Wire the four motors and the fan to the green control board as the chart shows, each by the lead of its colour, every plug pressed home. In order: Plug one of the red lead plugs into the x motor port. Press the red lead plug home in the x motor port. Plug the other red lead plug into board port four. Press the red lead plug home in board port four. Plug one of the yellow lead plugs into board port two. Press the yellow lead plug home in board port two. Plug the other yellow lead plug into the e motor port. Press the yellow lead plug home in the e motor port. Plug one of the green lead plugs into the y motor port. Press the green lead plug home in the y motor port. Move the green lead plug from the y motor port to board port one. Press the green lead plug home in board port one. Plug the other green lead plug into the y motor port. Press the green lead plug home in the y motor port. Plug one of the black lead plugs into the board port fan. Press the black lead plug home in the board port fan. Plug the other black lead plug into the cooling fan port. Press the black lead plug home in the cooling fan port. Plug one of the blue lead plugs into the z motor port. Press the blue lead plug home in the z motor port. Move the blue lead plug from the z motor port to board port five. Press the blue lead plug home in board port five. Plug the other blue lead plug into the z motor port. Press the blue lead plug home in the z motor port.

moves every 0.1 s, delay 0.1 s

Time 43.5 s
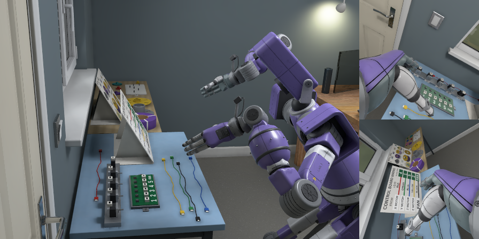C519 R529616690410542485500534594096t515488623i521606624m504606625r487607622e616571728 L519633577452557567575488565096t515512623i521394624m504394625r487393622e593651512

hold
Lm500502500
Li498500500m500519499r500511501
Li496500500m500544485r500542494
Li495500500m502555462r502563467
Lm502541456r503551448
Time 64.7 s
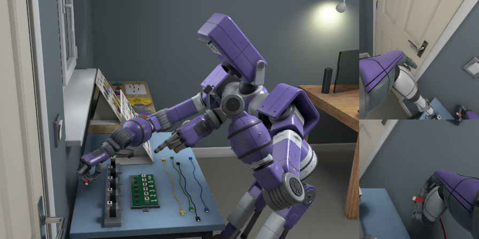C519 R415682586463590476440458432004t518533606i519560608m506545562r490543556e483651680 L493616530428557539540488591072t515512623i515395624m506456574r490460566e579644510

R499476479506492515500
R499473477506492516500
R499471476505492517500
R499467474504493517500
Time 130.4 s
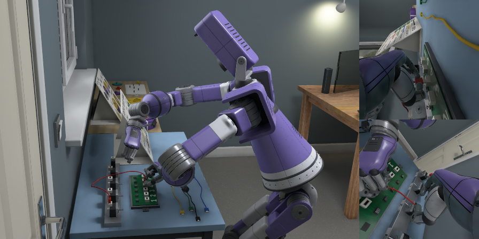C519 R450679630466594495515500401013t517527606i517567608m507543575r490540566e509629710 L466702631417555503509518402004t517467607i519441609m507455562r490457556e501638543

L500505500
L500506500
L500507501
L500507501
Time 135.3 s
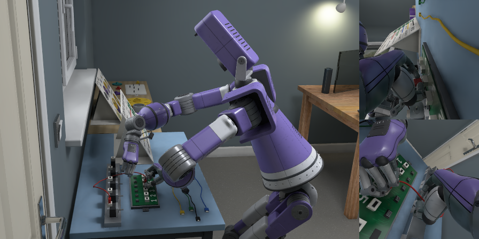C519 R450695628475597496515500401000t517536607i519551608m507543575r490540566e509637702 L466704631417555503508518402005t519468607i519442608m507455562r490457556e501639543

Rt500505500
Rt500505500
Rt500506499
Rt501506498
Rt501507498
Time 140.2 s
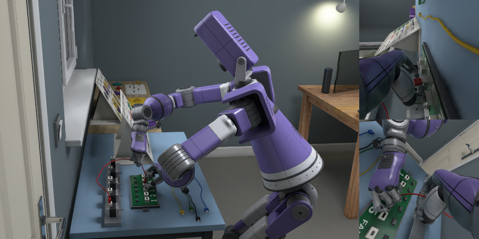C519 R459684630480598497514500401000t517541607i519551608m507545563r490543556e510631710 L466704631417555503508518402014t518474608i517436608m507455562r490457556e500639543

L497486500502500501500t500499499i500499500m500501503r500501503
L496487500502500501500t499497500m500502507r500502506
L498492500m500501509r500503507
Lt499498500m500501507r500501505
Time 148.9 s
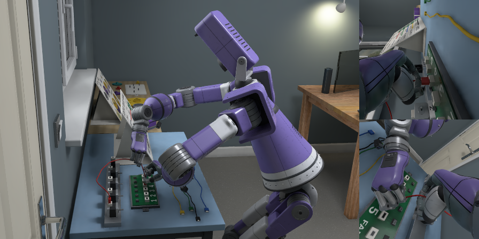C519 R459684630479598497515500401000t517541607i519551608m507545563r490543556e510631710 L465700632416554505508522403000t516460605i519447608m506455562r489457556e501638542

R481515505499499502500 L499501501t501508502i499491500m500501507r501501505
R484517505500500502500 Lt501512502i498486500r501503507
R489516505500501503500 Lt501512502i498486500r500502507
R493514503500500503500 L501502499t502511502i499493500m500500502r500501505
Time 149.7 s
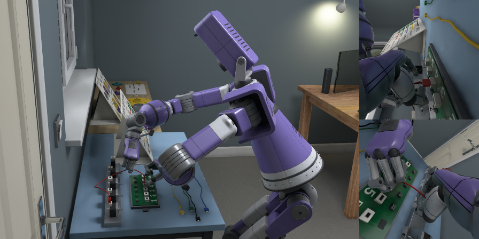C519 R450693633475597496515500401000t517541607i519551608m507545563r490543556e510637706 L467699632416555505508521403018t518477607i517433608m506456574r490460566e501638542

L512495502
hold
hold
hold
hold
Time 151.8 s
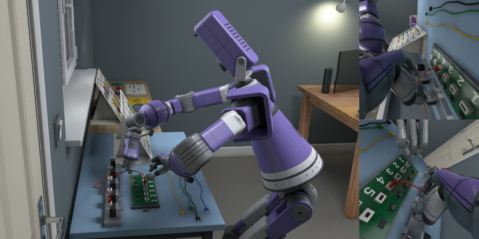C519 R450693633475597496515500401008t517530607i518564608m506543572r490540563e510637706 L471685615421561506502511401014t517473606i517433608m506456574r490460566e516621523

R500472501e497484507 L482469457508491494500
R502460497501500504500m500500502e496476509 L482468458510489495500
R506454491503498508500e496471509 L483466459512488497500
R511461485504498513500 L485465460513488499500
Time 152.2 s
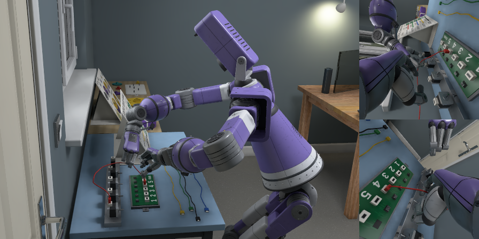C519 R450683633473596497515501401014t517527607i518567608m506544574r490540566e509631709 L464673597427568503514520403014t517473606i517433608m506456574r490460566e536615513

R515471479503498517500i499500499 L486464459513488500500
R521485475499500517500 L487463459512489501500
R524494474495502514500 L488463460511490502500
R526501474491505509500 L489462462509491502500
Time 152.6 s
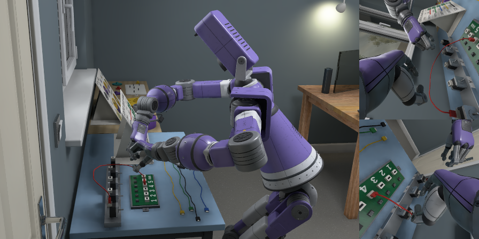C519 R454671626455589500516508402014t517526607i517567608m506543574r490540566e509623712 L459660583427569503529535411014t517473606i517433608m506456574r490460566e552612509

R527506475488507505500 L490462462508491503500
R526509477485509500500 L491462463506492503500
R524510480485510497500 L491462464505493504500
R523511482485511494500 L492466468503493503500
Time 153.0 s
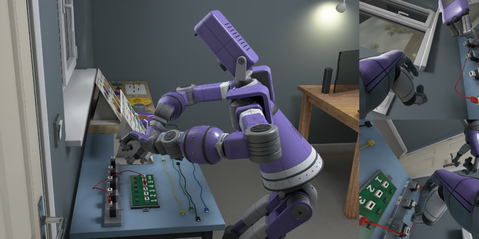C519 R465672614445583492506494400014t517526607i517567608m506543574r490540566e511631712 L453643565425566502539548421014t517473606i517433608m506456574r490460566e561605509

R520511485486511493500 L494472474502494503500
R518512487487511491500 L495478480501496502500
R517512489487512490500 L496484486500497501500
R517511489488512490500 L498491492
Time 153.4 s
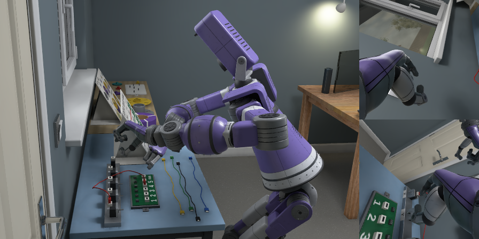C519 R473676607450585484491476403014t517526607i517567608m506543574r490540566e517648710 L451631555422563499543552426014t517473606i517433608m506456574r490460566e565597510

R516511491489512490500
R515511491490511489500 L500500500500500501500
R514512492490512488500
R513511493491512488500
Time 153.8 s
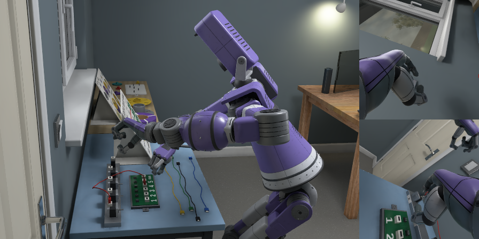C519 R481682602461589475468462413014t517526607i517567608m506543574r490540566e526662706 L450628552422562497544552427014t517473606i517433608m506456574r490460566e566595511

R514512493491512488500
R514511494491512488500e521522490
R513512494491512488500e522520489
R512511494492512488500
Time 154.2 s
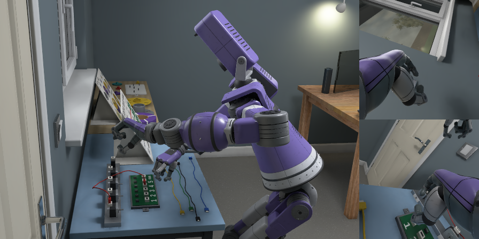C519 R487686599471591469447458427014t517526607i517567608m506543574r490540566e535672701 L450628552422562497544552427014t517473606i517433608m506456574r490460566e566596511

R513512495493512487500
R513513495493512487500
R513513495493512487500
R513513496494513487500
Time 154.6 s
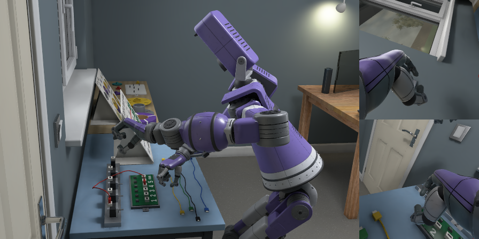C519 R493691596482591462428462442014t517526607i517567608m506543574r490540566e545679696 L450628552422562497544552427014t517473606i517433608m506456574r490460566e566596511

R512513496495513487500
R512513496495513487500
R512514496495513487500
R513514496495513486500
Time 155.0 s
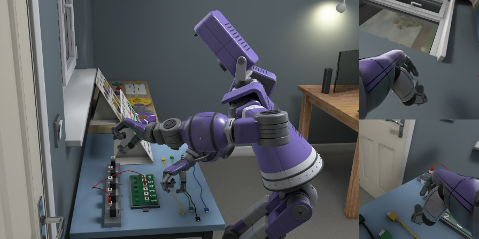C519 R498697594491590457413472460014t517526607i517567608m506543574r490540566e555685689 L450628552422562497544552427014t517473606i517433608m506456574r490460566e566596511

R513514497495513487500
R512515498496513487500
R513515498497513487500e522504486
R511513497497512489500e518503487
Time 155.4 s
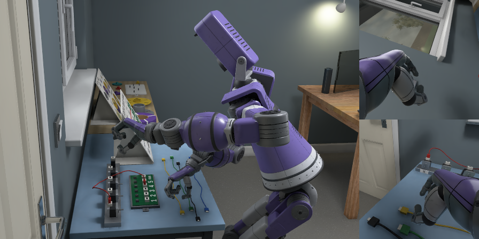C519 R504702593500587450403488479014t517526607i517567608m506543574r490540566e566688683 L450628552422562497544552427014t517473606i517433608m506456574r490460566e566596511

R509510498498510491500
R506506499499506495500
hold
hold
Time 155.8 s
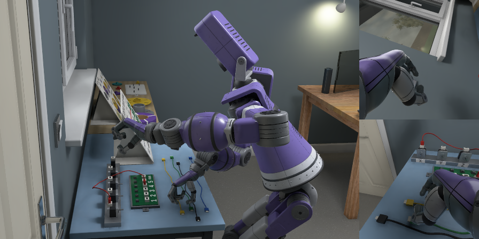C519 R508707591504585447400500493014t517526607i517567608m506543574r490540566e572689678 L450628552422562497544552427014t517473606i517433608m506456574r490460566e566596511

hold
R499507491502500500500
R499513483503500500500e491498489
R499514483e488498493
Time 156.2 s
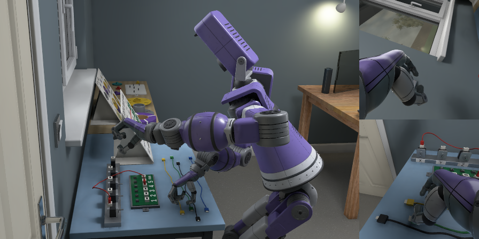C519 R508707591503585447400500493014t517526607i517567608m506543574r490540566e572689677 L450628552422562497544552427014t517473606i517433608m506456574r490460566e566596511

R499512490e489498499
R500510496
R500506499
R500504500
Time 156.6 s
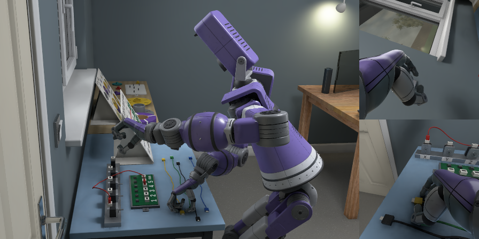C519 R507713585504586449400500493014t518526607i517567608m506543574r490540566e568688675 L450628552422562497544552427014t517473606i517433608m506456574r490460566e566596511

Rt499501500
hold
hold
Rt499505500i500495500
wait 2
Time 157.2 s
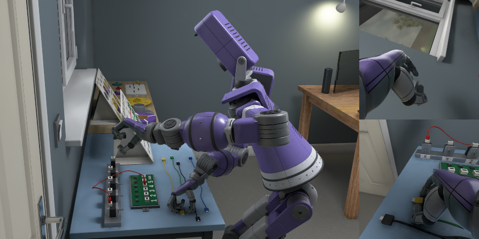C519 R507713585503586449400500493011t518528606i517565607m506543574r490540566e568688675 L450628552422562497544552427014t517473606i517433608m506456574r490460566e566596511

Ri500495500
Rt499502500
Rt499502500i500495500
Rt499503500i500495500
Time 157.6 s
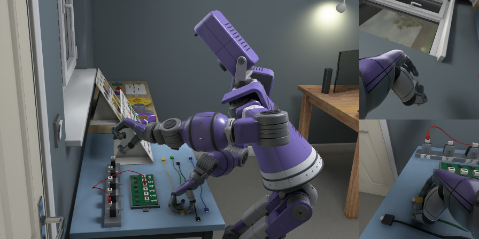C519 R507713585503586449400500493006t518531606i518560608m506543574r490540566e568688675 L450628552422562497544552427014t517473606i517433608m506456574r490460566e566596511

Rt499501499i500498499
Rt500505497i501495497m500500498r500500498
Rt500509496i501492496m500500497r500500497
Rt500510496i501491496m500500497
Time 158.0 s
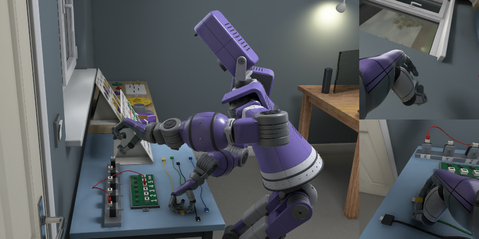C519 R507713585503586449400500493004t518532606i518559607m506543573r490540565e568688675 L450628552422562497544552427014t517473606i517433608m506456574r490460566e566596511

Ri502491496m500500497r500500497
Rm500500497r500500497
Rm500500497
R501501501m500500497r500500497
